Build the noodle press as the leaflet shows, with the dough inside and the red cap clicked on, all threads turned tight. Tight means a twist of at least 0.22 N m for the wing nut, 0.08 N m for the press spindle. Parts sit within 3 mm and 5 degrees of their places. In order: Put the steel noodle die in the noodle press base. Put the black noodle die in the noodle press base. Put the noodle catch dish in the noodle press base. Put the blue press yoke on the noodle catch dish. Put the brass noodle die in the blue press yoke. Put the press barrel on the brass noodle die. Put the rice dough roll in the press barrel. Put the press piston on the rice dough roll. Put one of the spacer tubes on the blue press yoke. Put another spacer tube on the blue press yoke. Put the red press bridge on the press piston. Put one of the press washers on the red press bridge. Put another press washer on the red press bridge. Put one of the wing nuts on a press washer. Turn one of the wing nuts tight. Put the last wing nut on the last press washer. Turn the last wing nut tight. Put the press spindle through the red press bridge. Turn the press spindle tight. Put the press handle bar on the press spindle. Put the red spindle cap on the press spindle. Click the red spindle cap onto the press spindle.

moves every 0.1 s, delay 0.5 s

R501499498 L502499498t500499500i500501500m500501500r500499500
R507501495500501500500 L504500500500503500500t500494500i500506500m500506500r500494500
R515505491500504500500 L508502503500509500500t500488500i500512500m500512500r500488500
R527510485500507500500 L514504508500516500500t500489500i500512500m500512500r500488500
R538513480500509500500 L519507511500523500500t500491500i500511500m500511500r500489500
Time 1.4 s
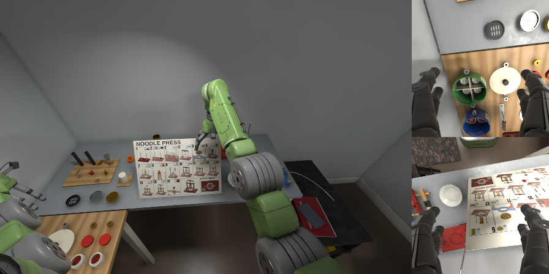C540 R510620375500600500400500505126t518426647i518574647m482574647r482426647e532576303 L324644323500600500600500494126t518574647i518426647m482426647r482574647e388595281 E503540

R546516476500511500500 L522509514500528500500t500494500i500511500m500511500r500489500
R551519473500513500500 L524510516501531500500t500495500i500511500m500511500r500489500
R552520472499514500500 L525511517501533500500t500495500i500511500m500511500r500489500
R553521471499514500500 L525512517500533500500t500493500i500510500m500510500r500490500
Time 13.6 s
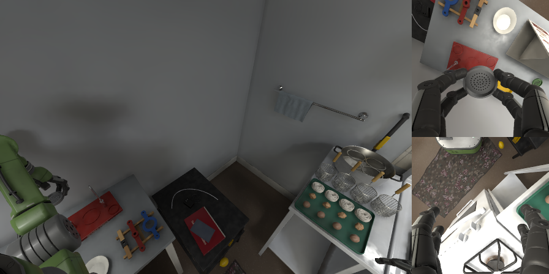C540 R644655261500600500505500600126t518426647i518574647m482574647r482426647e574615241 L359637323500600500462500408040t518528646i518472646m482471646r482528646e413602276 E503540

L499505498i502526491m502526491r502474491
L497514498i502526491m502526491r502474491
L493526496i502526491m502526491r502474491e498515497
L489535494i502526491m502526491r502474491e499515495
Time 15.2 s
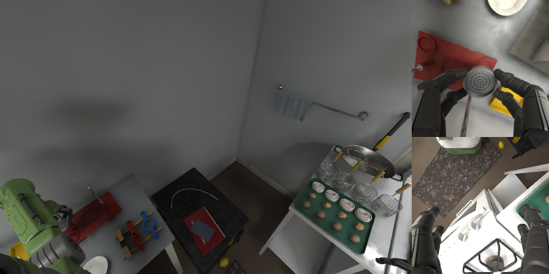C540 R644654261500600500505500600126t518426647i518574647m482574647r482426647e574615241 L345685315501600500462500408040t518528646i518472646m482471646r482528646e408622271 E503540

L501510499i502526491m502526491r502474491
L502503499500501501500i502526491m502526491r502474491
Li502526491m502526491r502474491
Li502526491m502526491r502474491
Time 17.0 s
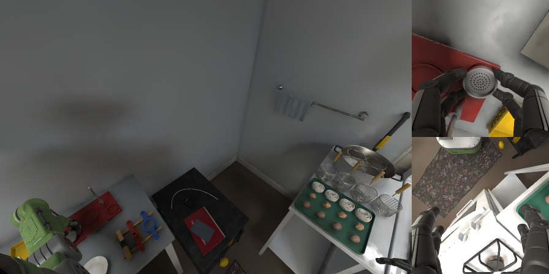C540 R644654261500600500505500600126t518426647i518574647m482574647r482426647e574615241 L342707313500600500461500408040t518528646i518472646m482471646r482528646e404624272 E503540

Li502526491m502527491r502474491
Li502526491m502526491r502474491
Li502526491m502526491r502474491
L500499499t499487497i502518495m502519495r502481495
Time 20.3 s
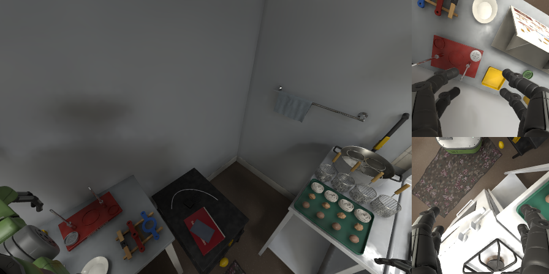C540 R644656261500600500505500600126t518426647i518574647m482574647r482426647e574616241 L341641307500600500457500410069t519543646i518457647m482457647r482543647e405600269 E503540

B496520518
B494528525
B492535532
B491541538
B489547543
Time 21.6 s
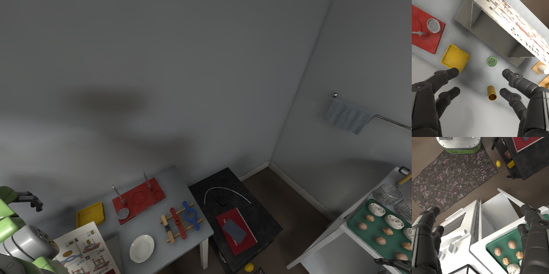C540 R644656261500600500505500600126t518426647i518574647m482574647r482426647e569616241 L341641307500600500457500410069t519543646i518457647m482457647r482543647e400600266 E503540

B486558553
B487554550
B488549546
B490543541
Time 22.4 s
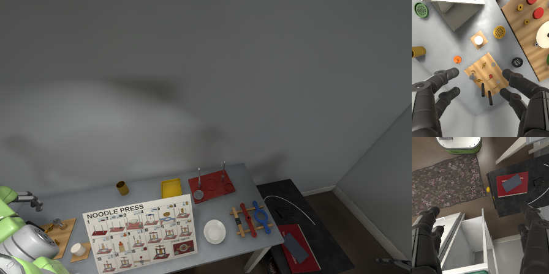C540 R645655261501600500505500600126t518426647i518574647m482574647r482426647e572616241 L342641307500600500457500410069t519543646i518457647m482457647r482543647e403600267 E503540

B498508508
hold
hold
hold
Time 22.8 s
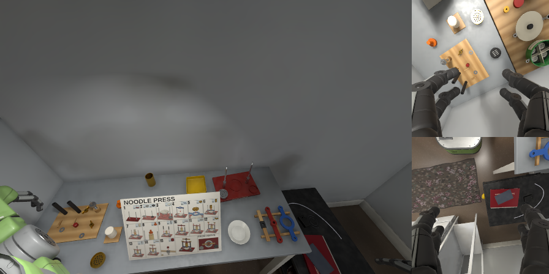C540 R645655261501600500505500600126t518426647i518574647m482574647r482426647e574616241 L342641307500600500457500410069t519543646i518457647m482457647r482543647e405600268 E503540

hold
hold
hold
hold
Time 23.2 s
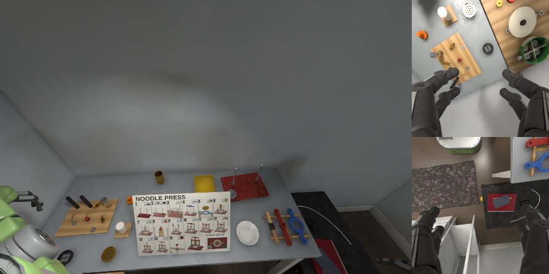C540 R645655261501600500505500600126t518426647i518574647m482574647r482426647e575616241 L342641307500600500457500410069t519543646i518457647m482457647r482543647e406600269 E503540

hold
hold
hold
E510504
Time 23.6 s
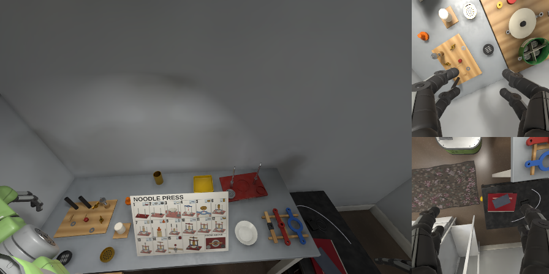C540 R644656261500600500505500600126t518426647i518574647m482574647r482426647e573616241 L341640307500600500457500410069t519543646i518457647m482457647r482543647e404600269 E503540

E535514
E565527
E586535
E587535
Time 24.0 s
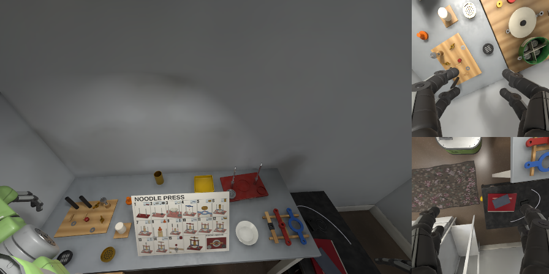C540 R644656261500600500505500600126t518426647i518574647m482574647r482426647e574616241 L341641307500600500457500410069t519543646i518457647m482457647r482543647e405600269 E503540

E565526
hold
hold
hold
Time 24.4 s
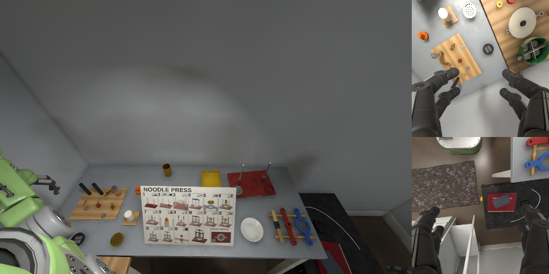C544 R648654239500600500520500598126t518426647i518574647m482574647r482426647e575615230 L356639332500600500443500418069t519543646i518457647m482457647r482543647e413598285 E512544

hold
hold
hold
L499509496
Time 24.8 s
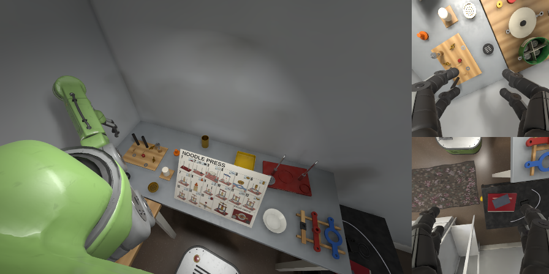C550 R646652202500600500545500589126t518426647i518574647m482574647r482426647e574612212 L389637368500600500424500435069t519543646i518457647m482457647r482543647e431596308 E527550

L499520494e502511495
L498533491e503517490
L497543489
L497552487500501500500
L497555487
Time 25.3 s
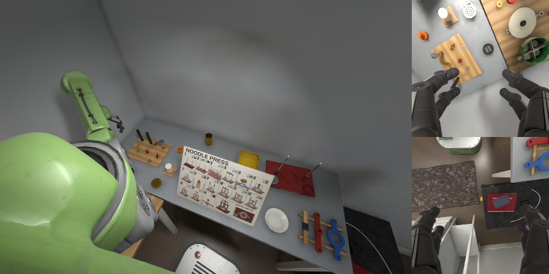C550 R646652201500600500546500589126t518426647i518574647m482574647r482426647e573612212 L391637369500600500423500436069t519543646i518457647m482457647r482543647e432597308 E528550

L497557486
L496558486
L496557486501501501500
L497557487
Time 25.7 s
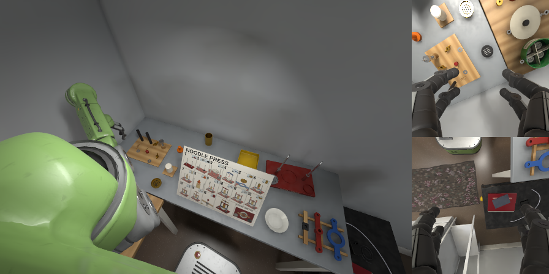C550 R646651201500600500546500589126t518426647i518574647m482574647r482426647e573612212 L389652366500600500423500436069t519543646i518457647m482457647r482543647e433606304 E528550

L498551490
L499542494
L499532497
L499522499
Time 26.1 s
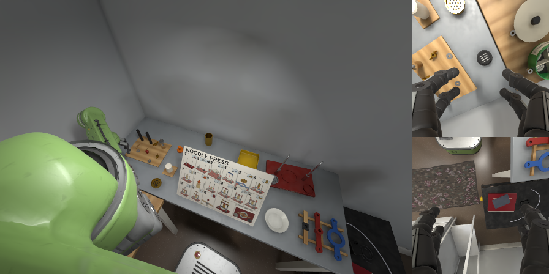C550 R646651201500600500546500589126t518426647i518574647m482574647r482426647e573612212 L388676361501600499422500437069t519543646i518457647m482457647r482543647e435618299 E528550

L500511499
hold
hold
hold
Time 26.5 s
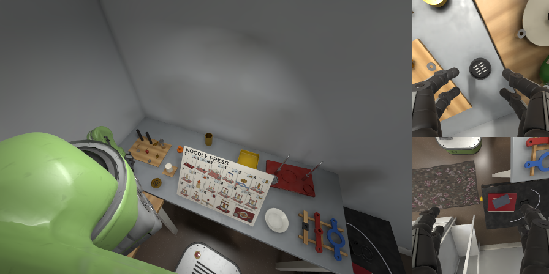C550 R646651201500600500546500589126t518426647i518574647m482574647r482426647e573612212 L387697357500600500422500438069t519543646i518457647m482457647r482543647e435623298 E528550

L500507501t500495500i500505500m500505500r500495500
L499515503
L499520503t500495500i500505500r500495500
L500520501t500495500i500505500m500505500r500495500
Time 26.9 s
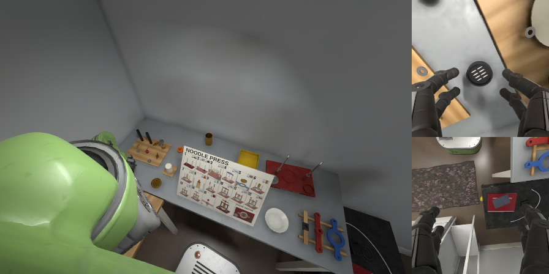C550 R646651201500600500546500589126t518426647i518574647m482574647r482426647e574612212 L387701357500600500422500438070t519543646i518457647m482457647r482543647e435624298 E528550

L500515499t500495500i500505500m500505500r500495500
L500509499t500495500i500505500m500505500r500495500
L500503499t500495500i500505500m500505500r500495500
Lt500495500i500505500m500505500r500495500
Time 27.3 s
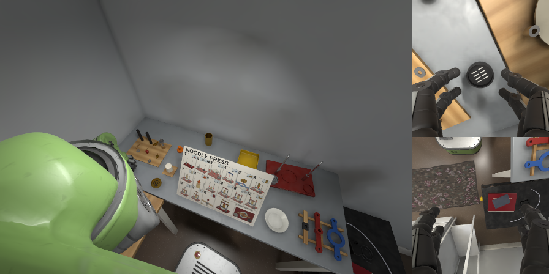C550 R646651201500600500546500589126t518426647i518574647m482574647r482426647e573612212 L387705358500600500422500437062t519539646i518461647m482460647r482539647e433624300 E528550

Lt500495500i500505500m500506500r500495500
L500500499t500495500i500505500m500506500r500495500
Lt500499499i500502499m500502499r500498499
L500499499t500492498i500512497m500512497r500488497
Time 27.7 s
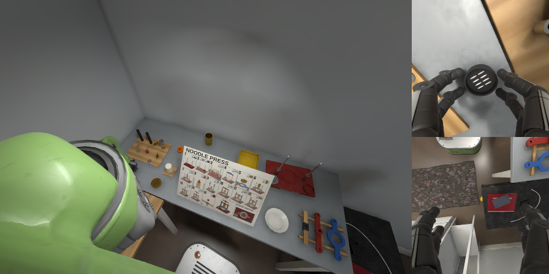C550 R646651201500600500546500589126t518426647i518574647m482574647r482426647e574612212 L387711359500600500422500438051t519533647i518466647m482466647r482534647e433624301 E528550

L500495499t500485495i500522493m500522493r500478493
L500490500t500481494i500528491m500528491r500472491
L505482502
L512476506m500526491r500474491
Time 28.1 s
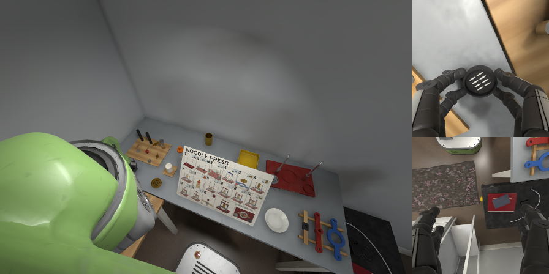C550 R646651201500600500546500589126t518426647i518574647m482574647r482426647e573612212 L387711359500600500422500438044t519529647i518469647m482469647r482530647e433624301 E528550

L526476514
L538478522500501499500
L545479526
L547478529e518496510
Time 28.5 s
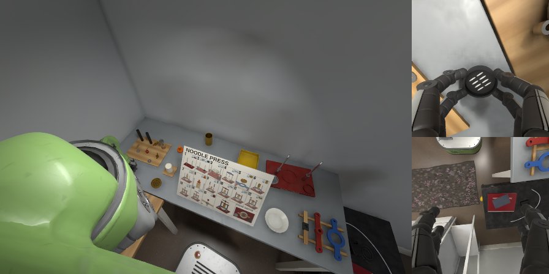C550 R646651201500600500546500589126t518426647i518574647m482574647r482426647e574612212 L388708359500600500422500438040t519528646i518472646m482472646r482528646e434624300 E528550

L548478529e518495512
L548477528e517493514
L547477528
L548478527
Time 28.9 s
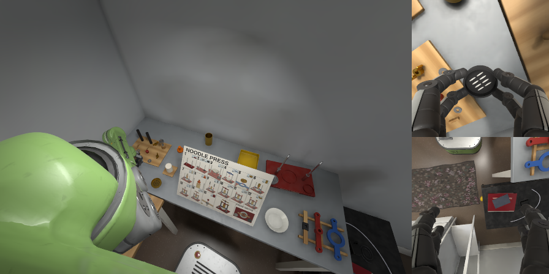C550 R646651201500600500546500589126t518426647i518574647m482574647r482426647e573612212 L402698367500600500421500438040t520528646i518472646m482472646r482528646e440623302 E528550

L550478524
L552477519
L554477514
L555478510
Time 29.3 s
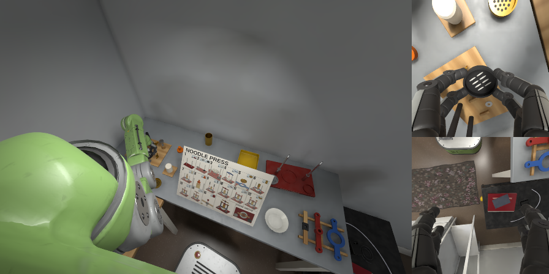C550 R646651200500600500546500589126t518426647i518574647m482574647r482426647e573612212 L422689379500600500421500438040t520528646i518472646m482472646r482528646e448621307 E528550

L555479505
L555479501
L555480497
L556480495
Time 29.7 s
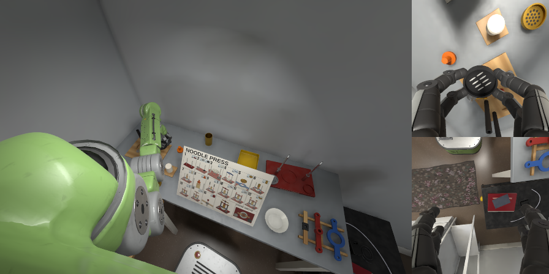C550 R646651200500600500546500589126t518426647i518574647m482574647r482426647e573612211 L444680388500600500421500438040t520528646i518472646m482472646r482528646e456616312 E528550

L556480491
L556480489
L555482485
L555482484e522492496
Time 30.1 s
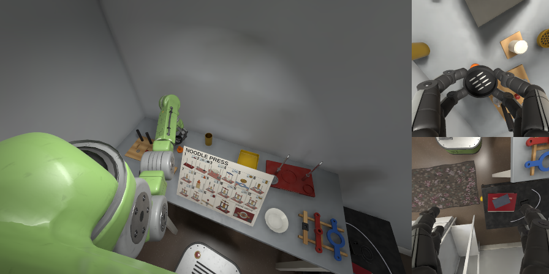C550 R646652200500600500546500589126t518426647i518574647m482574647r482426647e573612212 L467671390500600500421500438040t520528646i518472646m482472646r482528646e465612312 E528550

L554483482499501499500e522493496
L553483481
L552483479
L552484477
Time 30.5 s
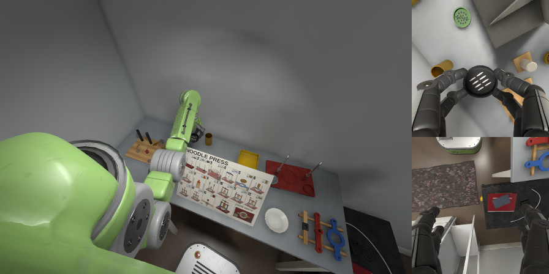C550 R646652200500600500546500589126t518426647i518574647m482574647r482426647e573612212 L490664385499600501421500438040t520528646i518472646m482472646r482528646e474608310 E528550

L552484476t499482494i501525491m501525491r501474491
L551484476i501525491m501525491r501474491
L547485477i501526491m501525491r501474491
L541488478i501525492m501525492r501474491
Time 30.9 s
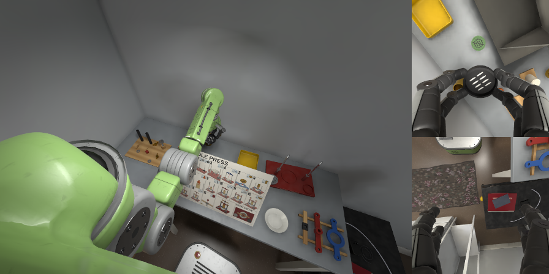C550 R646652200500600500546500589126t518426647i518574647m482574647r482426647e573612212 L513657378500600500421500439040t520528646i518472646m482472646r482528646e483605307 E528550

L531490483i501525492m501525492r501474491
L520493488i501525492m501525492r501474491
L510496494i501525492m501525492r501474491
L502498498i501525492m501525492r501474491
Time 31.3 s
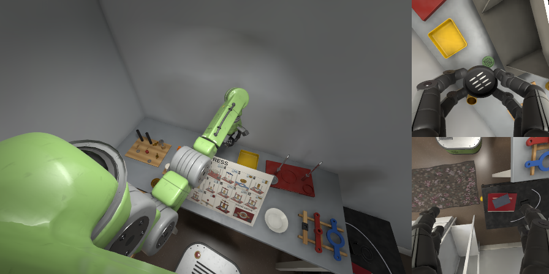C550 R646652200500600500546500589126t518426647i518574647m482574647r482426647e573612212 L535651368500600500421500439040t520528646i518472646m482472646r482528646e492600305 E528550

Li501525492m501525492r501474491
Li501525492m501525492r501474491
Li501525492m501525492r501474491
Li502525492m502525492r502474491
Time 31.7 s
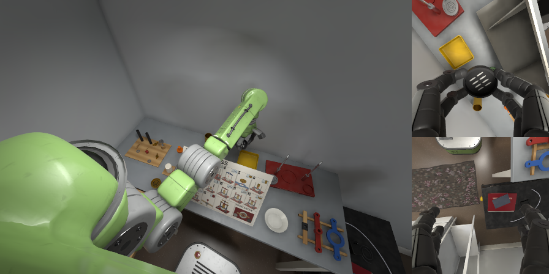C550 R645652200500600500546500589126t518426647i518574647m482574647r482426647e572612212 L545648363500600500421500439040t520528646i518472646m482472646r482528646e497597303 E528550

L498500500i502525492m502525492r502474491
L497500500i502525492m502525492r502474491
Li502525492m502525492r502474491
Li502525492m502525492r502474491
Lt498482494i502525492m502525492r502474491
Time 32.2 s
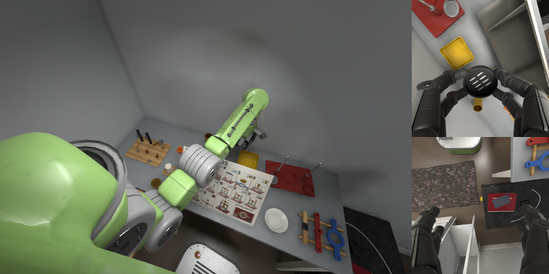C550 R646652200500600500546500589126t518426647i518574647m482574647r482426647e573612212 L545648363500600500421500439040t520528646i518472646m482472646r482528646e497597303 E528550

Li502525492m502525492r502474491
Li502525492m502525492r502474491 B500499500
Li502525492m502525492r502474491 B502493498
Li502525492m502525492r502474491 B505484495
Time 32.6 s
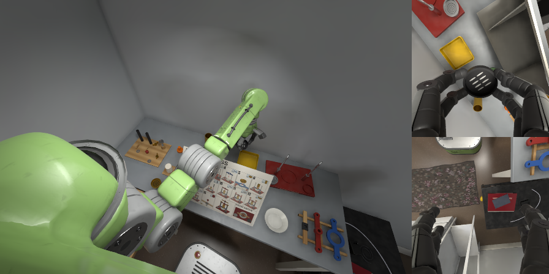C550 R646652200500600500546500589126t518426647i518574647m482574647r482426647e573612212 L545648363500600500421500439040t519528646i518472646m482472646r482528646e497597303 E528550

Li502525492m502525492r502474491 B508474492
Li502525492m502525492r502474491 B510465490
Li502525492m502525492r502474491 B512457488
Li502525492m502525492r502474491 B514451486
L501499498i502525492m502525492r502474491 B516446484
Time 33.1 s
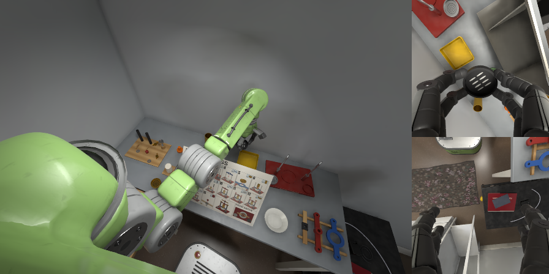C550 R646651200500600500546500589126t518426647i518574647m482574647r482426647e575612211 L545648363501600500421500439040t519528646i518472646m482472646r482528646e500597303 E528550

Li502525492m502525492r502474491 B516443483
Li502525492m502525492r502474491 B517441483
Li502525492m502525492r502474491 B517442483
Li502525492m502525492r502474491 B516443483
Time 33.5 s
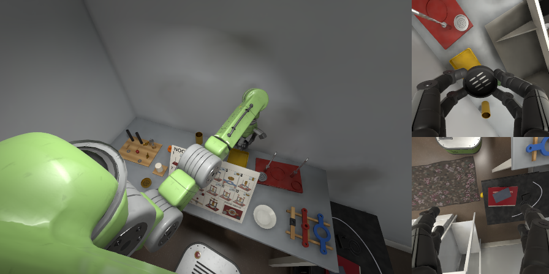C550 R646652200500600500546500589126t518426647i518574647m482574647r482426647e577612210 L546648363500600500421500439040t519528646i518472646m482472646r482528646e501597302 E528550

Li502525492m502525492r502474491 B515446484
Li502525492m502525492r502474491 B514451486
Li502525492m502525492r502474491 B513457488
Li502525492m502525492r502474491 B510465490
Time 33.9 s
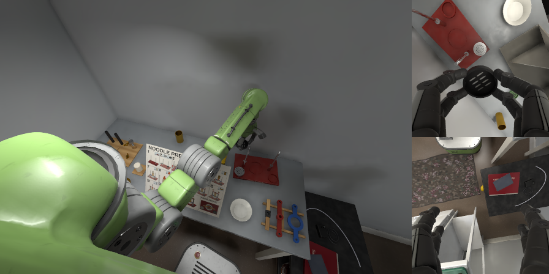C550 R646652200500600500546500589126t518426647i518574647m482574647r482426647e576612211 L545648363500600500421500439040t519528646i518472646m482472646r482528646e500597303 E528550

Li502525492m502525492r502474491 B507474492
Li502525492m502525492r502474491 B505483495
Li502525492m502525492r502474491
Li502525492m502525492r502474491
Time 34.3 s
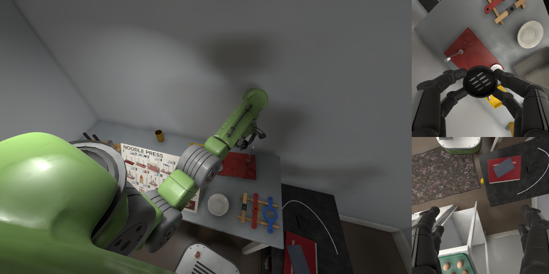C550 R645652200500600500546500589126t518426647i518574647m482574647r482426647e573612211 L544648363500600500421500439040t519528646i518472646m482472646r482528646e498597303 E528550

Li502525492m502525492r502474491
Li502525492m502525492r502474491
Li502525492m502525492r502474491
Li502525492m502525492r502474491
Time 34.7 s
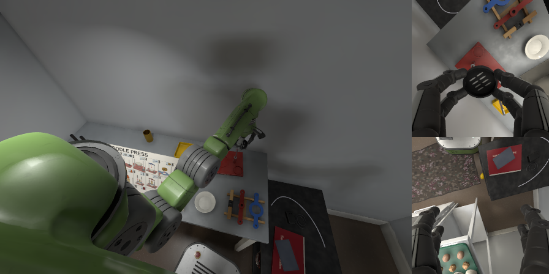C550 R644652201500600500546500589126t518426647i518574647m482574647r482426647e570612212 L543648363500600500421500439040t519528646i518472646m482472646r482528646e495597304 E528550

Li502525492m502525492r502474491
Li502525492m502525492r502474491
Li502525492m502525492r502474491
Li502525492m502525492r502474491
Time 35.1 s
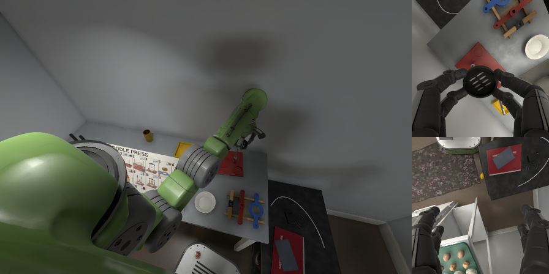C550 R646651200500600500546500589126t518426647i518574647m482574647r482426647e574612211 L545648363500600500421500439040t519528646i518472646m482472646r482528646e498597303 E528550

Li502525492m502525492r502474491
L499504499i502525492m502525492r502474491
L501513499i502525492m502525492r502474491
L502526498i502525492m502525492r502474491
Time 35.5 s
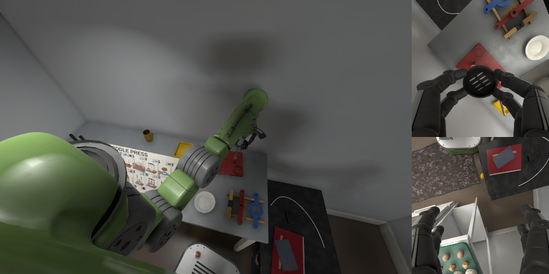C550 R645652200500600500546500589126t518426647i518574647m482574647r482426647e572612212 L545648363500600500421500439040t519528646i518472646m482472646r482528646e496597304 E528550

L502539498i502525492m502525492r502474491
L502550497i502525492m502525492r502474491
L502556496i502525492m502525492r502474491
L502559495i502525492m502525492r502474491
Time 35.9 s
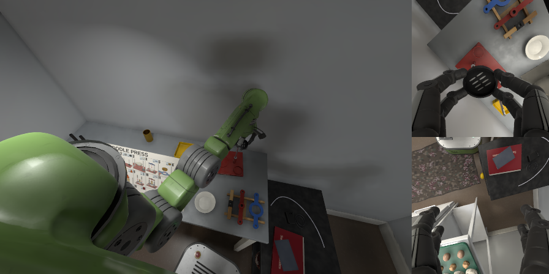C550 R646652200500600500546500589126t518426647i518574647m482574647r482426647e573612212 L545649363500600500421500439040t519528646i518472646m482472646r482528646e497598303 E528550

L503560496i502525492m502525492r502474491
L503557498i502525492m502525492r502474491
L503550499i502525492m502525492r502474491
L502541499i502525492m502525492r502474491
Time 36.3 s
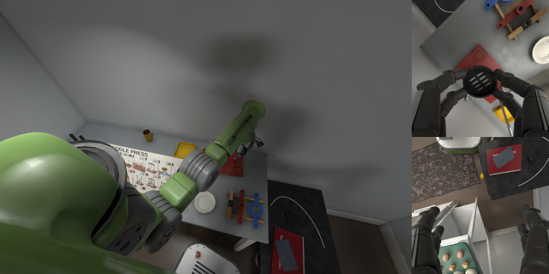C550 R645652200500600500546500589126t518426647i518574647m482574647r482426647e572612212 L546667362500600499421499439040t519528646i518472646m482472646r482528646e497607303 E528550

L500529500i502525492m502525492r502474491
L499518500i502525492m502525492r502474491
L499508499i502525492m502525492r502474491
L499501499i502525492m502525492r501474491
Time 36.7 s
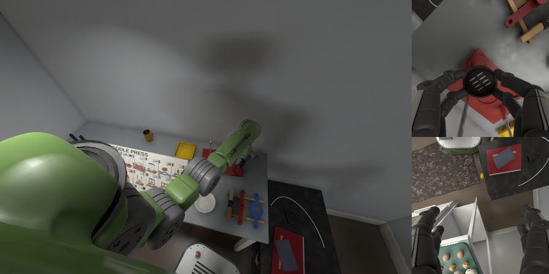C550 R646652200500600500546500589126t518426647i518574647m482574647r482426647e573612212 L548691361499600499421499439040t519528646i518472646m482472646r482528646e499614304 E528550

Li501525492m502525492r501474491
Li501525492m501525492r501474491
L499500500i501525492m501525492r501474491
L499503500i501525492m501525492r501474491
